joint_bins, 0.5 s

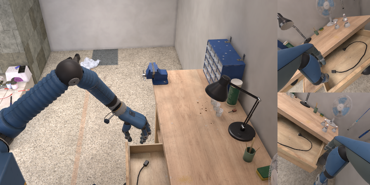R joints 124 -1 40 115 59 48 -50, 600 16 914, 0 0 -100, 100 0 0, 154, tips 26 -17 196, 37 167 199, 7 168 200, -22 168 194. L joints 131 7 -34 107 -77 40 56, 654 536 960, 0 0 -100, -99 14 0, 46, tips 27 -38 197, 37 -111 199, 7 -111 199, -22 -112 194. Torso joints 306. Camera 625 -563 2156, 4 79 -61, 100 -6 -2

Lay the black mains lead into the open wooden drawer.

done
